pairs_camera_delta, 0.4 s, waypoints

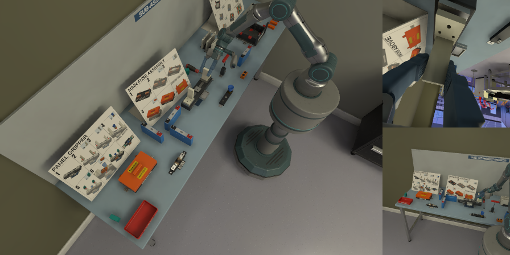R 103 -336 1513, -42 86 29, 86 48 -20, 35. Base. Camera 1334, 6 -47 -88

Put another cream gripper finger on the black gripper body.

position x=-1 y=+4 z=+9 rotation rx=+0.1 ry=-0.2 rz=+0.0 grip=-35 | base forward=+0 left=+0 turn_left=+0.0
